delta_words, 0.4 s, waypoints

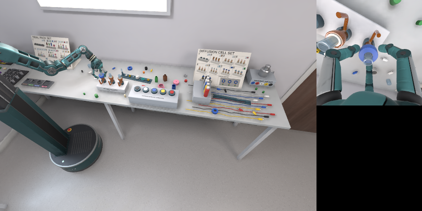R -527 858 1027, -1 100 0, -96 -1 27, 52, tips 0 -35 153, 30 17 152, -30 17 152. Base. Camera 986, -3 79 62, 100 3 0

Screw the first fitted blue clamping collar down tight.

R right 0 ccw 35 close 1t500502500i499500500m501500500
